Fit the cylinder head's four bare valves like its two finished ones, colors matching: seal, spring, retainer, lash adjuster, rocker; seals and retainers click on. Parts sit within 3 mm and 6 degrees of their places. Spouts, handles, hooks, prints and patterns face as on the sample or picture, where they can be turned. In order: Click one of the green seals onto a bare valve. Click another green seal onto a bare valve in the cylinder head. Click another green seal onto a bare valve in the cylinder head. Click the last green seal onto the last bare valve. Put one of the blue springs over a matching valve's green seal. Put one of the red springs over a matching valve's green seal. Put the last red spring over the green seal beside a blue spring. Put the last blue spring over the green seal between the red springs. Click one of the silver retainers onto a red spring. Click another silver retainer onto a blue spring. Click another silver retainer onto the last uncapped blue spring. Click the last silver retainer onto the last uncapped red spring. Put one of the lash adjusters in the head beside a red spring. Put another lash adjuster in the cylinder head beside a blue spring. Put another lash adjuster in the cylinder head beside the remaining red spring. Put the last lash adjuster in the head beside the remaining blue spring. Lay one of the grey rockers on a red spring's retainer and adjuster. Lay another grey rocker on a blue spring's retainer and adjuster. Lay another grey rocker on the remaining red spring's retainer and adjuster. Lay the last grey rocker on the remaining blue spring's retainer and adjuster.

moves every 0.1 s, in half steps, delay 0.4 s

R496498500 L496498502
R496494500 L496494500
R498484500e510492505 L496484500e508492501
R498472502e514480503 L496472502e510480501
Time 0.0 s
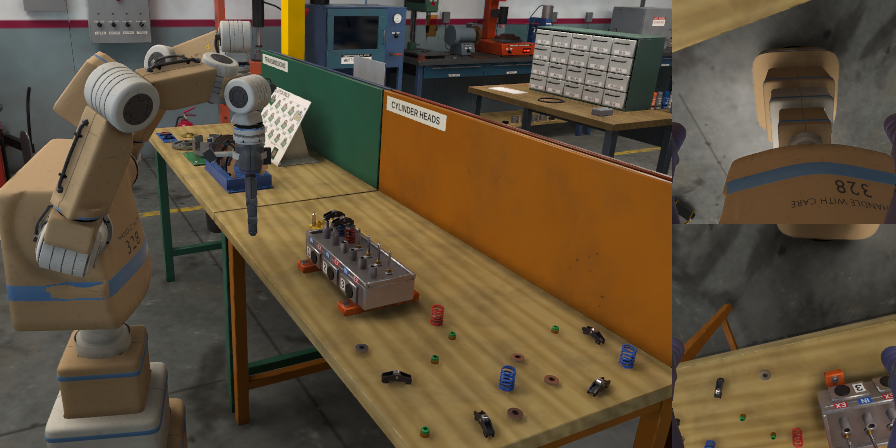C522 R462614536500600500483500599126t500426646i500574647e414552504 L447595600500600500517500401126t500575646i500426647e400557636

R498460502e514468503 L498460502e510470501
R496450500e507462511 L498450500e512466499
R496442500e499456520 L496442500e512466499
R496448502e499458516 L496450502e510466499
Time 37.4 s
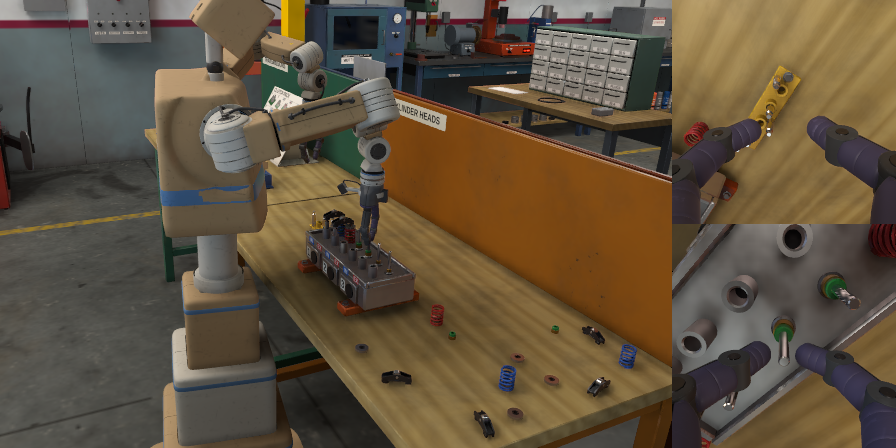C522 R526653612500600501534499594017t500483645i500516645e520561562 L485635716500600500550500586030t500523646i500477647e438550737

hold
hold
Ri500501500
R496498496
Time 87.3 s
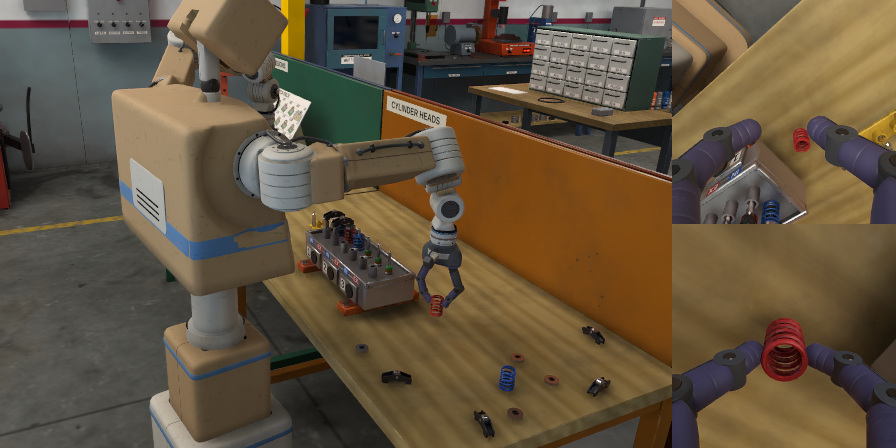C522 R563672569500600501417500556025t500479645i500521646e547576522 L454635666500600500519500598030t500523646i500477647e403550670

R445418538e464450536
R437432544498502502500e453454545
R431448548e447462549
R437480542
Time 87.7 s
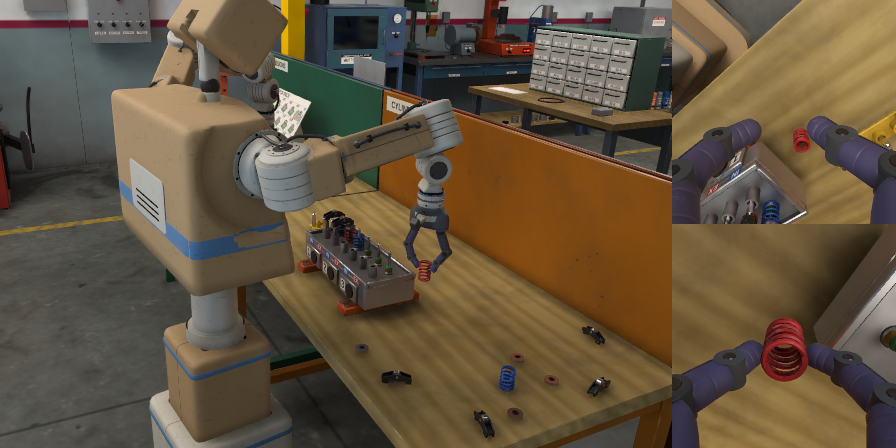C522 R554652576501600501418500557025t500479645i500521646e544564525 L454635666500600500519500598030t500523646i500477647e403550670

R454510531
R475516516
hold
hold
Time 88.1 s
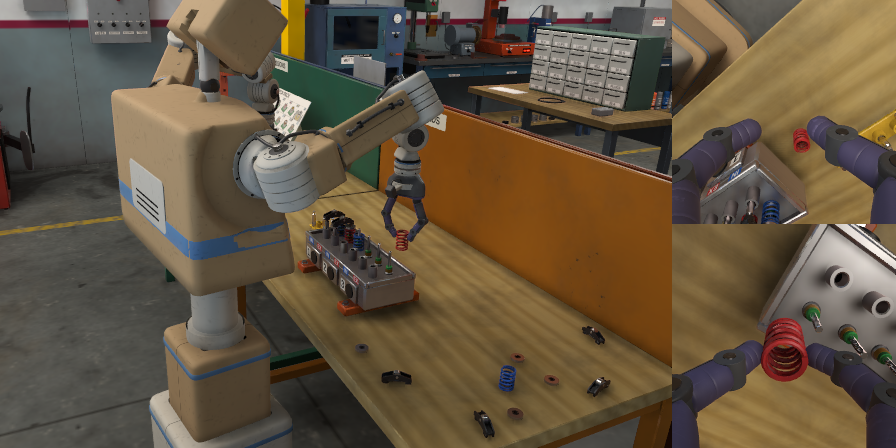C522 R540642587500600500418501557025t500479645i500521646e534556534 L454635666500600500519500598030t500523646i500477647e403551670

hold
R498522494
R498550494
R498564496
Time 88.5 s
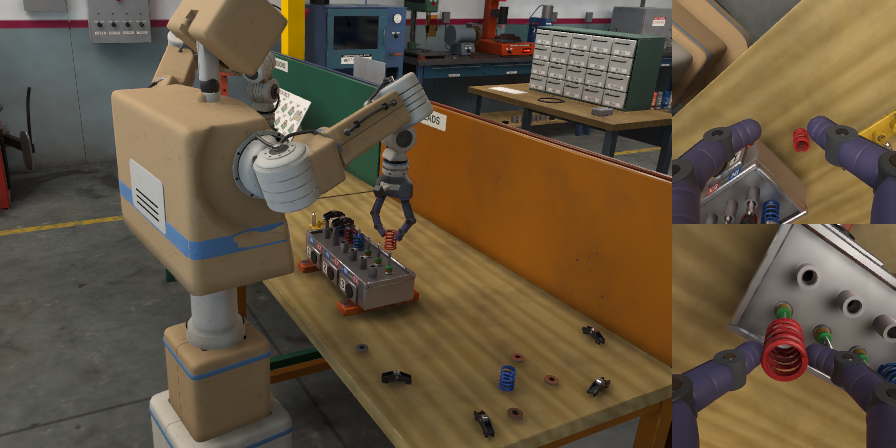C522 R537644589500600500418500557025t500479645i500521646e533558537 L454635666500600500519500598030t500523646i500477647e403550670

R498562496502500498500
R498550496
R498530494
R498512496
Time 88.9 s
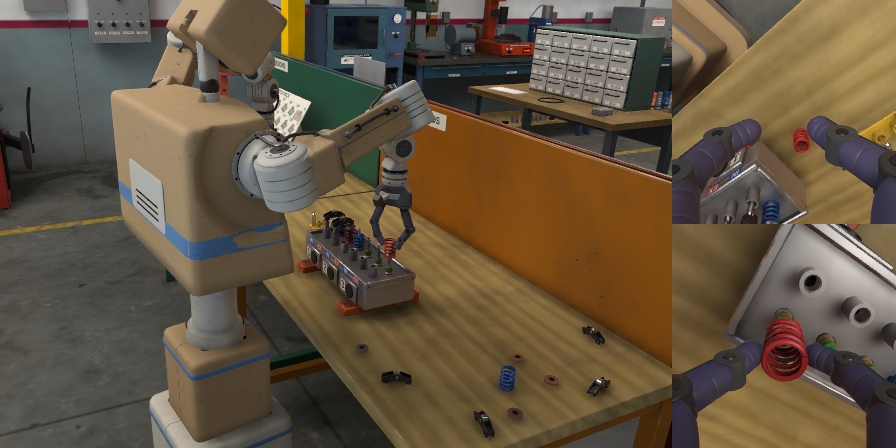C522 R537653589500600499418500557025t500479645i500521646e534564538 L454635666500600500519500598030t500523646i500477647e403550670

hold
hold
Rt500506498i500491497
Rt500502499i500497499
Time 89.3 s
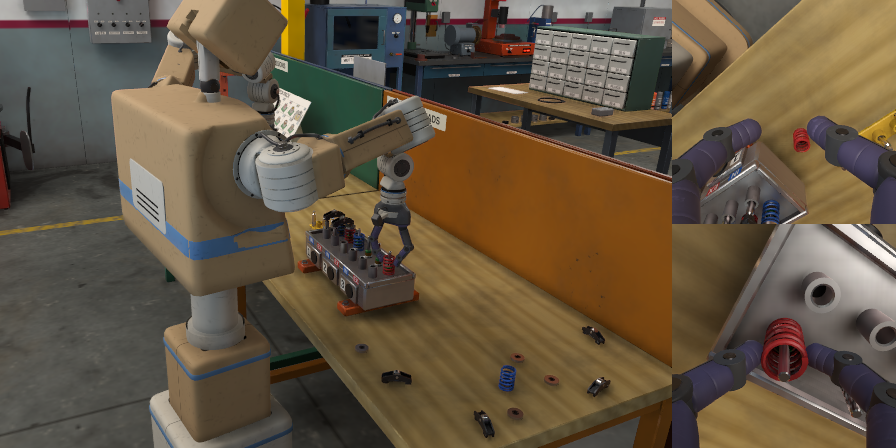C522 R537661589501600500418500557025t500479645i500521646e535569538 L454635666500600500519500598030t500523646i500477647e403550670

Rt500499500i500501500
Rt500497500i500503500
Rt500496500i500503500
hold
Ri500502500
Rt500499500i500502500
R498492496t500499500 L500498496t500505500i500495500
R498468496 L510502497500502500500
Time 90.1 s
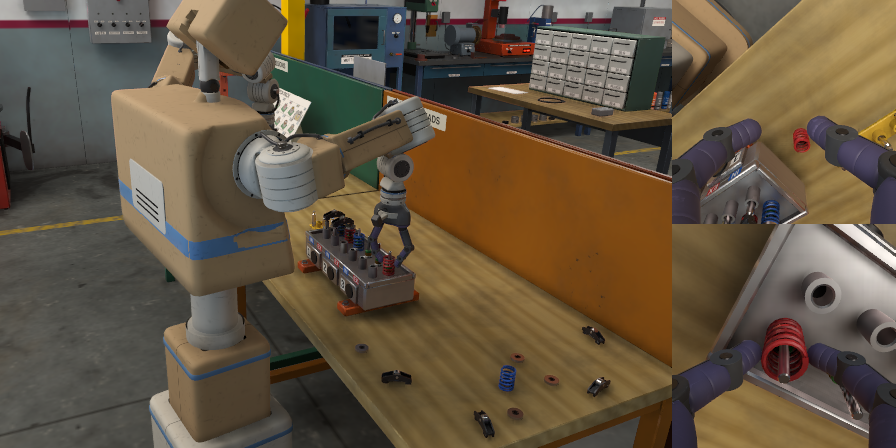C522 R537661589501600500418500557032t500476645i500524646e535569538 L454635666500600500519500598030t500523646i500477647e403550670

R501442488 L524512498
R507432456 L542536497500504500500
R511438421t500499501e539446432 L556560496500508500500
R515452399 L562572496502508498500
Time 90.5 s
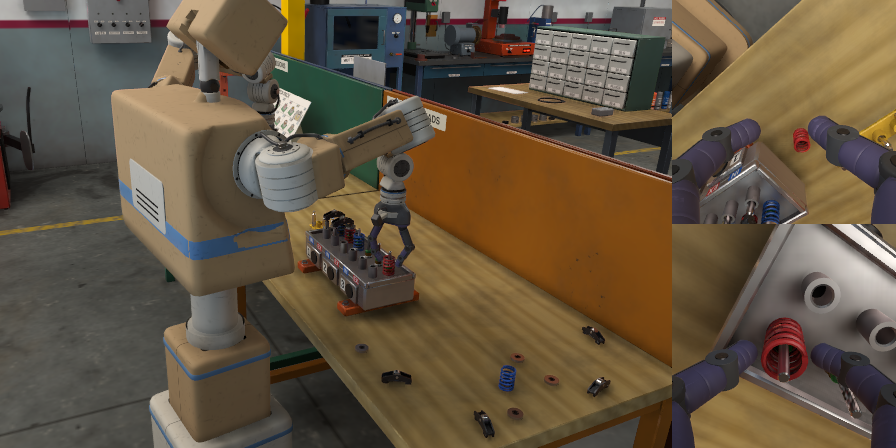C522 R537659589501600500418500557035t500474645i500526646e535567538 L455635666500600499520501598036t500527646i500474647e404550670

R513466389 L562574496502508498500e574548503
R514476387 L560576498502508498500e572554499
R514480385 L560576498500506498500
R514484383e521480397 L562576498500508498500
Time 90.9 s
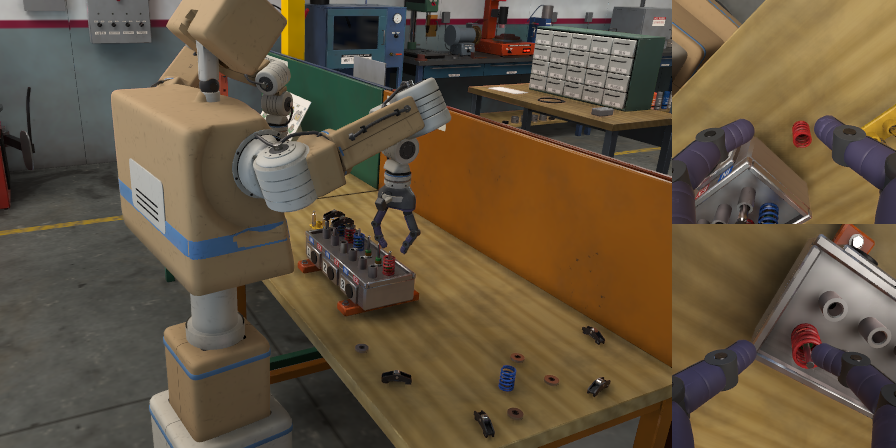C522 R540646575501600501418500557036t500473646i500526646e543557523 L466647666499600499524501597039t500528646i500472647e418555671

R514486381498500502500e511478396 L564574498502508498500
R514490383e505488394 L556562498502506496500e559562480
R514494385e501502392 L544548497502506496500
R514496383e495512389 L524528498
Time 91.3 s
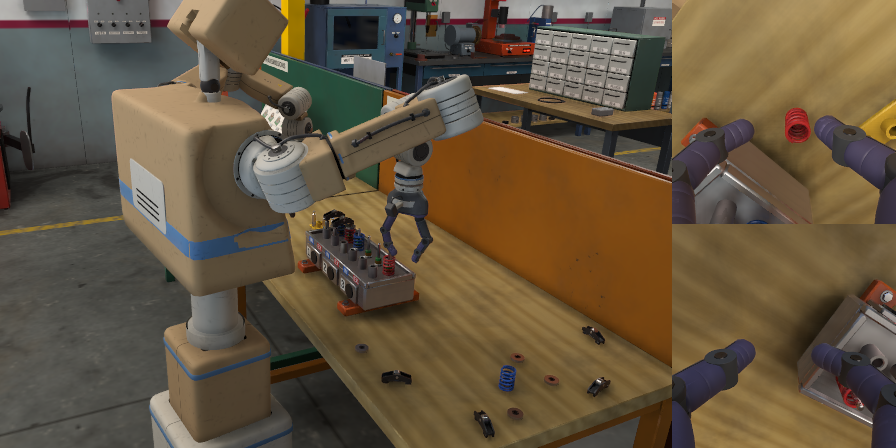C522 R543642551501600501418500557037t500473646i500526646e550552500 L480664666499600499529501596039t500528646i500472647e434566669

R514500387e489520391 L508508499
R511504400e486524409
R507506424498500502500e486524433
R505502460
